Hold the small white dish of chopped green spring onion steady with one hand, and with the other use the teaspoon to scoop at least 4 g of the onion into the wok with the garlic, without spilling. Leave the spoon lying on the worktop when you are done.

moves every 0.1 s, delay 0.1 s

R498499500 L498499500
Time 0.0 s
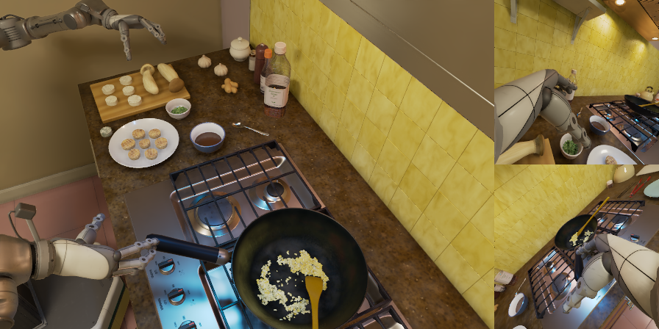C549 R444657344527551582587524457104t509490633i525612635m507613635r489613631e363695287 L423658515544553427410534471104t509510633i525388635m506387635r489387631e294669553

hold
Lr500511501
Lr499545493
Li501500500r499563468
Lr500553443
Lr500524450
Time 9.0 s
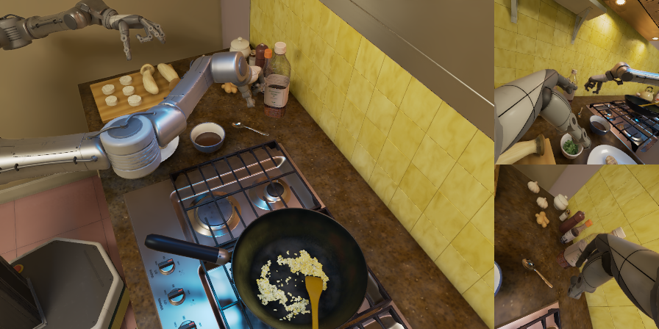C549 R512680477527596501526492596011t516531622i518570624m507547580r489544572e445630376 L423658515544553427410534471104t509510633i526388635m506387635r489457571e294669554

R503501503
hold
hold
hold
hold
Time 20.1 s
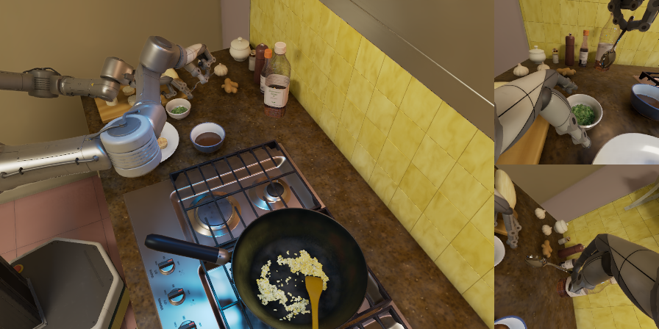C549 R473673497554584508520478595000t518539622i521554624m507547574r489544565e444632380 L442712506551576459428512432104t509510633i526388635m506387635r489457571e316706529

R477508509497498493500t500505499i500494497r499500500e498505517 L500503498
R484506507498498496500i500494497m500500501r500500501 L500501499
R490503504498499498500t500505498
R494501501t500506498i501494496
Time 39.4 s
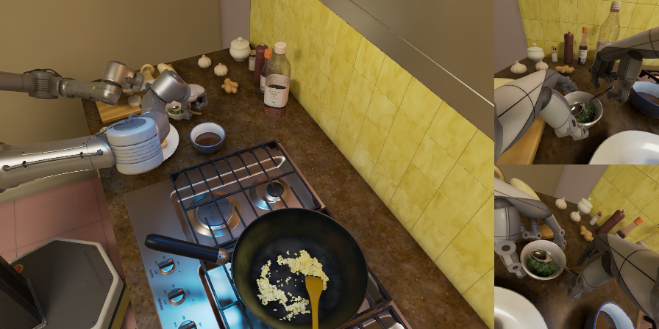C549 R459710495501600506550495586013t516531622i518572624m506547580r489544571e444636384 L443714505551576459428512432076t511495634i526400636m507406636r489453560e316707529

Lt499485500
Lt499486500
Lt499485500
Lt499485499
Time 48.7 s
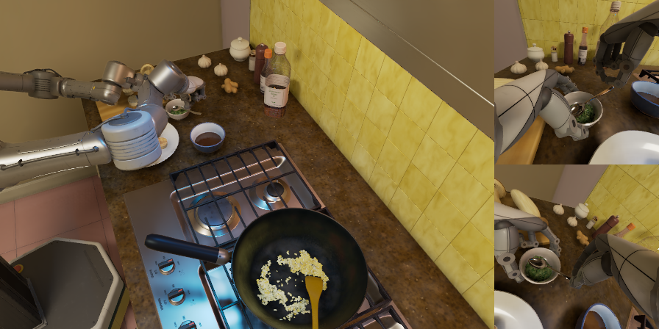C549 R459702495501600506550495586000t519547622i520560623m507547574r489545565e444631383 L443714505551576459428512432076t511495634i526400635m507406635r489453560e316707529

Lt499485500
Lt499485500
Lt499485500
Lt500485500
Lt500485500
Lt500485500
Lt500485500
Lt500485500
Lt500485500
Lt500485500
Lt500485500
Lt500485500
Lt500485500
Lt500485500
Lt500485500
Lt500485500
Lt500485500
Lt500485500
Lt500485500m499507500
Lt500485500
Lt500485500
Lt500485500i500506501m500507499
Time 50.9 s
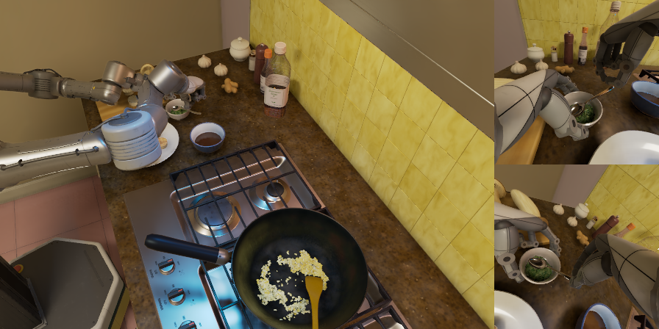C549 R459702495501600506550495586000t519547622i520560623m507547574r489545565e444631383 L443714505551576459428512432076t511495634i526400635m506406636r489453560e316707529

Lt500485500
Lt500485500
Lt500485500
Lt500485500
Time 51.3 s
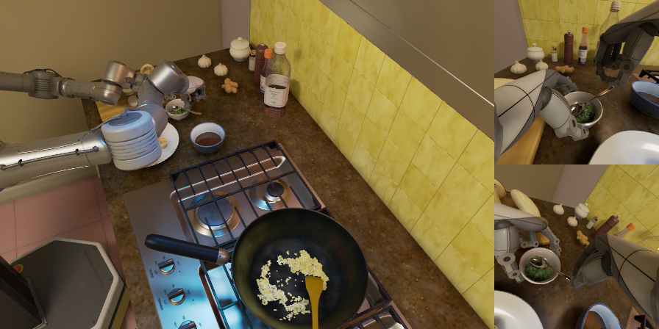C549 R459702495501600506550495586000t519547622i520560623m507547574r489545565e444631383 L443714505551576459428512432076t511495634i526400636m506406635r489453560e316707529

Lt500485500
Lt500485500
Lt500485500
Lt500485500
Lt500485500
Lt500485500
Lt500485500
Lt500485500
Lt500485500
Lt500485500
Lt500485500
Lt500485500
Lt500485500
Lt500485500
Lt500485500
Lt500485500
Lt500485500
Ri500498499 Lt500485500
Rt499497500i499502500m500500502r500500502 Lt500485500
R499501499t498489500i499508500m500499504r500499505 Lt500485500
R499502499t497485501i498511500m500498504r500499506 Lt500485500
R499503499t498488500m500499504 Lt500485500
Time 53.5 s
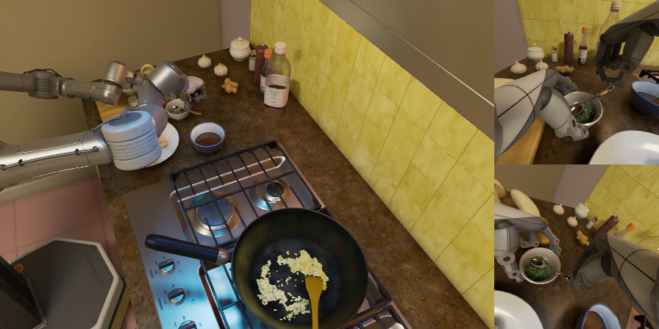C549 R459702495501600506550495586000t518543622i519562623m507547575r489544567e444632383 L443714505551576459428512432076t511495634i526400636m506406635r489453560e316707529

R498504499501500499500 Lt500485500
R498506499m500501502 Lt500485500
R499506499501500499500m500501501 Lt500485500
R499505499m500501501 Lt500485500
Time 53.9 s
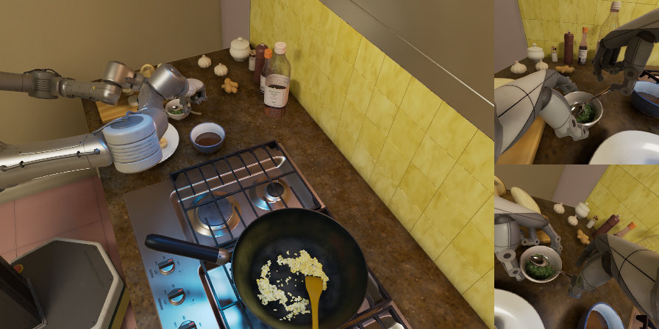C549 R459705495502600507550493586011t516531622i518571624m507546580r489544571e444634382 L443714505551576459428512432076t511495634i526400636m506406635r489453560e316707529

R498506499501500500500 Lt500485500
R498506499501500500500 Lt500485500
R499507500 Lt500485500i499507501
R499506500 Lt500485500
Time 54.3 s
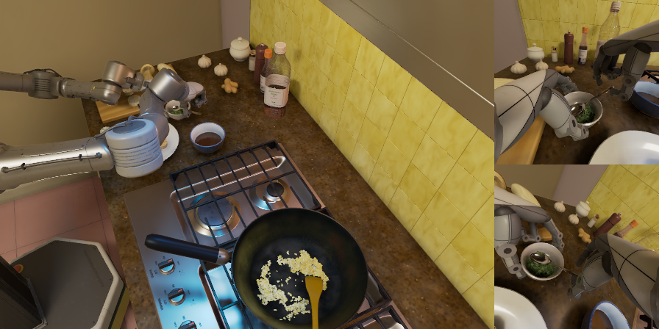C549 R459707495502600508550492586012t516531622i518572624m507547580r489544571e445636382 L443714505551576459428512432076t511495634i526400636m506406635r489453560e316707529

R499506500e500505503 Lt500485500
R499505500e500504503 Lt500485500
R499503500e500504503 Lt500485500
R498502500e500503502 Lt500485500
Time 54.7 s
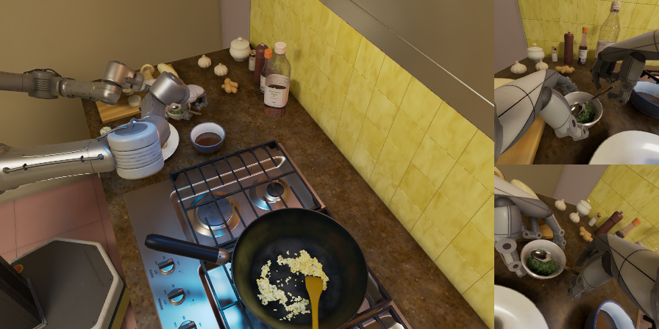C549 R459710495502600508550492586012t516531622i518572624m507547580r489544571e445638382 L443714505551576459428512432076t511495634i526400636m506406635r489453560e316707529

Re499500504 Lt500485500
Lt500485500
Lt499485500
Lt499485500
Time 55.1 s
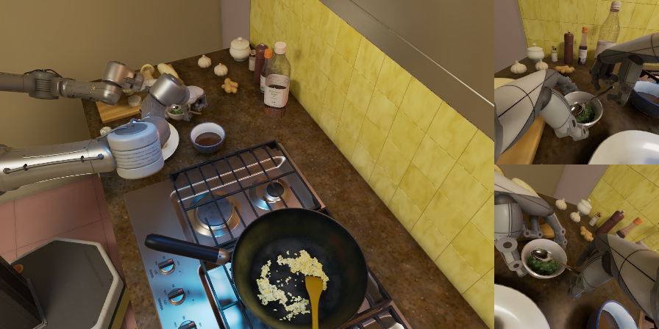C549 R459711495502600508550492586012t516531622i518572624m507547580r489544571e445638382 L443714505551576459428512432076t511495634i526400636m506406635r489453560e316707529

Lt499485500i499506500
Lt499485500m501507499
Lt499485500
Lt499485499
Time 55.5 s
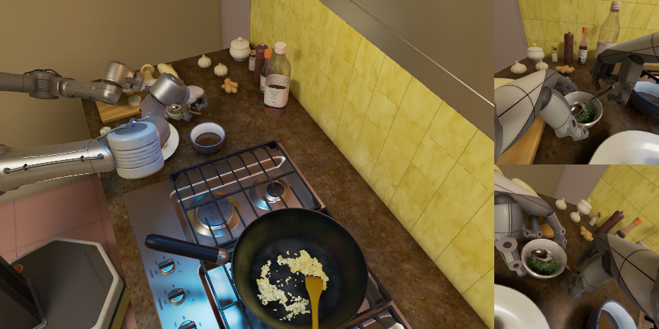C549 R459711495502600508550492586012t516531622i518572624m507547580r489544571e445638382 L443714505551576459428512432076t511495634i525400636m506406635r489453560e316707529

Ri500501500 Lt499485500m500507499
Rt500503500i500497500 Lt499485500
Rt501505500i501496500 Lt499485500
Lt499485500
